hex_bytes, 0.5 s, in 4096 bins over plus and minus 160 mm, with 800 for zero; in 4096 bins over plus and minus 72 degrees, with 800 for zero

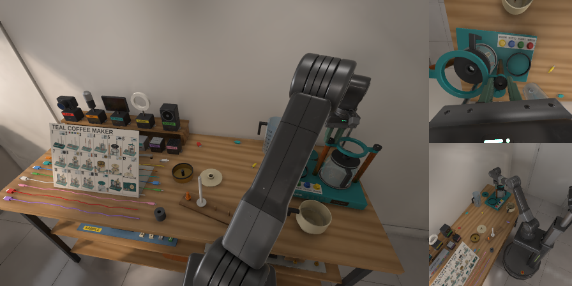R 467 521 640, 0 100 0, -100 0 7, 26. Base. Camera 780, 0 64 77, 100 0 0

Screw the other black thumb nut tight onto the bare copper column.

7FC8018017F97F49309F7800800800
